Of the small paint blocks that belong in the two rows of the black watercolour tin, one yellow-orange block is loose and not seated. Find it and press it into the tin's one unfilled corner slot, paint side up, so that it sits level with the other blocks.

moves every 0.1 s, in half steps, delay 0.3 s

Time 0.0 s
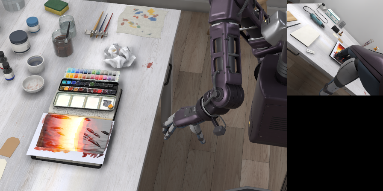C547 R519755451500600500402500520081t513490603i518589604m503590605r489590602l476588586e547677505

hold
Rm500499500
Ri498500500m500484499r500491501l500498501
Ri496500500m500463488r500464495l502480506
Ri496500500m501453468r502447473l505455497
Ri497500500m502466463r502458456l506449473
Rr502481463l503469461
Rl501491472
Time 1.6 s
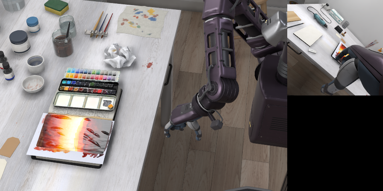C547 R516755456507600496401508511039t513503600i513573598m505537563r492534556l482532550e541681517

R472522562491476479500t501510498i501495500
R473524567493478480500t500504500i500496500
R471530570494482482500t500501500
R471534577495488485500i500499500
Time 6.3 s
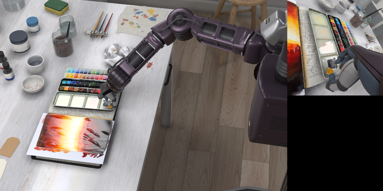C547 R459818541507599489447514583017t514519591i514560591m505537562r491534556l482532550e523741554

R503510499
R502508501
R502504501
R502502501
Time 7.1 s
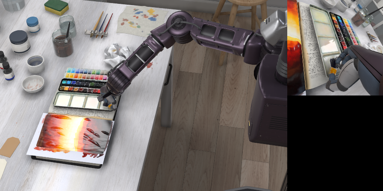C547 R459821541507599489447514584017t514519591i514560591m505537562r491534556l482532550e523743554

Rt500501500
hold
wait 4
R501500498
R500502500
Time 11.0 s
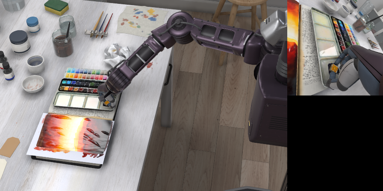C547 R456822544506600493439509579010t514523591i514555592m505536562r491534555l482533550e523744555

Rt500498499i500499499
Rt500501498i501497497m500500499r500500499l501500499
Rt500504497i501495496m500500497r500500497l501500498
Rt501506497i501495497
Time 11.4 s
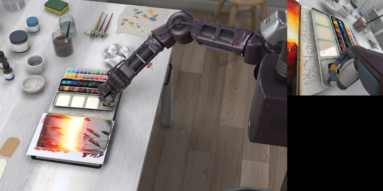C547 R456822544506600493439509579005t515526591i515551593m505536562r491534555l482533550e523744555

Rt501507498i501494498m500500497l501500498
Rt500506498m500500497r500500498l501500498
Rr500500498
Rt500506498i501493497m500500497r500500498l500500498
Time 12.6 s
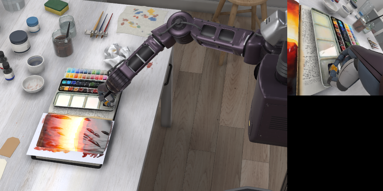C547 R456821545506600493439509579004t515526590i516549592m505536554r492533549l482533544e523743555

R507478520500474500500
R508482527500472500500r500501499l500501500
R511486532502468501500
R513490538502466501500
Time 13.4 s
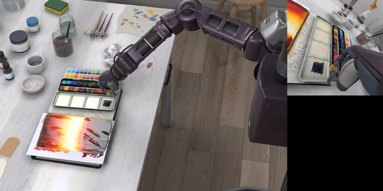C547 R459815555507600496414508550005t515526590i516549592m505537553r492535547l482535543e533739568

R509506530502470501500
R508506523502472501500
R508508518500476500500
R504508510500480500500
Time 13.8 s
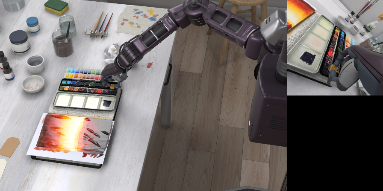C547 R461816562507600497405508531005t515526590i516549592m505537553r492535547l482535543e538740574

R503508508501486503500
R503504503
R502500501500498500500
hold
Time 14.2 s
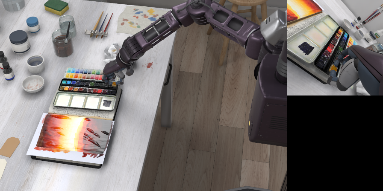C547 R462818565507600499402507516005t515526590i516549592m505537553r492535547l482535543e540741576

hold
hold
R503500497500502500500
R503504497500506500500
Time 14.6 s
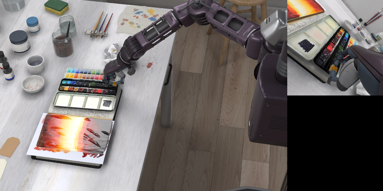C547 R462819566507600499401507514005t515526590i516549592m505537553r492535547l482535543e541742576

R503506497500508500500
R503506497
R503506499
hold
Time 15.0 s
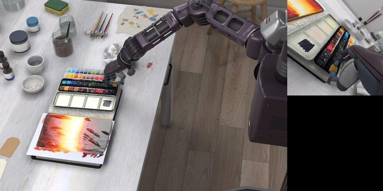C547 R463819566507600499402507517005t515526590i516549592m505537553r492535547l482535543e540742576

R501502498
R502502496
hold
hold
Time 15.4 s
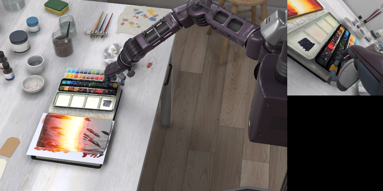C547 R463821566507600499402507518005t515526590i516549592m505537553r492535547l482535543e540743576

hold
R501498498
hold
hold
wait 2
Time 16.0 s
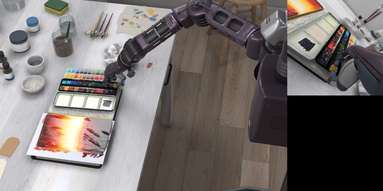C547 R463821566507600499402507518005t515526590i516549592m505537553r492535547l482535543e540743576

hold
Rt501506498r500501500
Rt500503499i500497498
Rt500499500i500501500r500499500
Rt500497500i500503500r500499500
Rt500495500i500505500
Rt500497500
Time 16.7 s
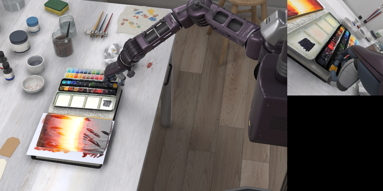C547 R463821566507600499402507518005t515526591i516549592m505537553r492536547l482535543e540743575

Rt500499500i500503500
Rt500501500i499502500m500499504r500500502l500499503
Rm500500505
Rm500500504l500499503
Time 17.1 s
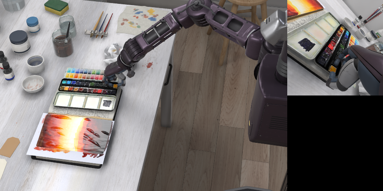C547 R463821566507600499402507518011t515522591i516554592m505537553r492535547l482535543e540743575

Rm500500502r500500502
hold
hold
Rr500499501
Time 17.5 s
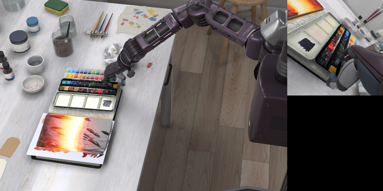C547 R463821566507600499402507518011t515523591i515555592m505537558r492535551l481534547e540743575

R505496498
R508492497
R510492497m500500501r500500501l501500501
R512496496m500500502r500500503l501499502
R514498497m500500503
R512498496
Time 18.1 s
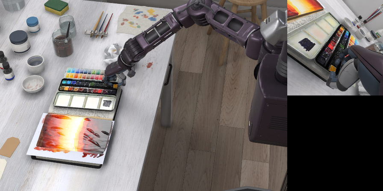C547 R464820566507600499402507518011t515523591i515555592m505537559r492534552l482534547e541742576

R508500497m500500502r500500501l500500501
R504504495l500500501
R502506496l500500501
R501506498r499500501
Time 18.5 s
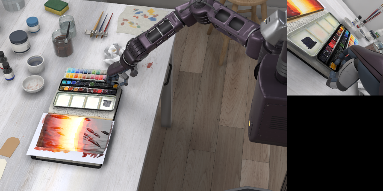C547 R466820565507600499402507518011t515523591i515555592m505537561r492534554l482533549e543742578

R501508498
R503508499
R501498498i499501501
R503498499
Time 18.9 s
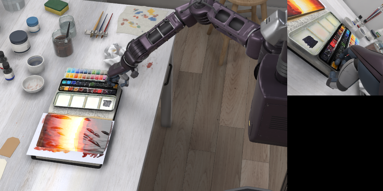C547 R466821565506600499402507518010t515523591i515555591m505536562r491534555l482533550e542742577

hold
hold
Ri499501501
hold
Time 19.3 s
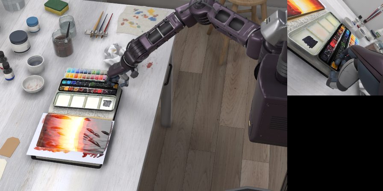C547 R466821565507600499402507518010t515523591i514555591m505536562r491534555l482533550e543742577

Rt499498500i499504501
R503488499t498489501i497515500
R504472500t497489501i497517500
R512450503i498511499
R522432505t499497499i500501499
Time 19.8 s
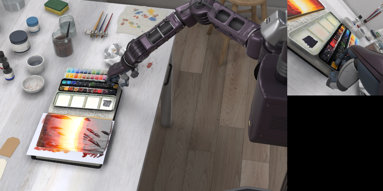C547 R466819565507600499402507518021t513517591i513565592m505536562r491534555l482533550e543742578

R537424511i501497500
R548428515t501499499
R547444517i500498500e551472528
R540460512e544478520
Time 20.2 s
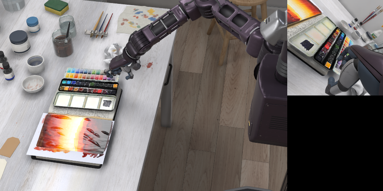C547 R470808567507600499402507518029t512512591i513569591m505537562r491534555l482533550e549736582

R526478506
hold
hold
hold
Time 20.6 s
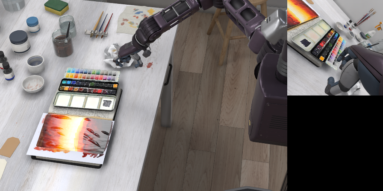C547 R478800570506600499402507518028t513511590i513568591m505537562r491534555l482533550e558732586

hold
hold
R500500500
hold
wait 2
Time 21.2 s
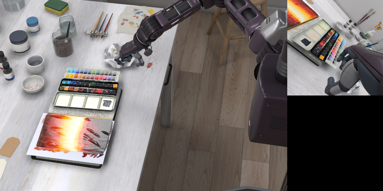C547 R478800570507600499402507518028t513511590i513568591m505537562r491534555l482533550e558732586

hold
hold
hold
hold
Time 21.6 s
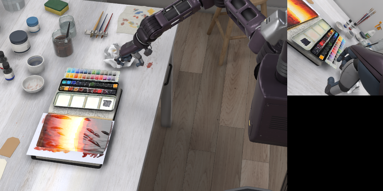C547 R478800570507600499402507518028t513511590i513568591m505537562r491534555l482533550e558732586

hold
hold
hold
hold
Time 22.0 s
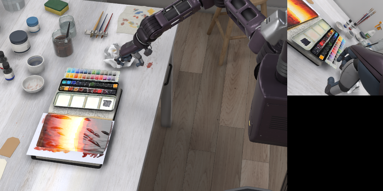C547 R478800570507600499402507518028t513511590i513568591m505537562r491534555l482533550e558732586

done
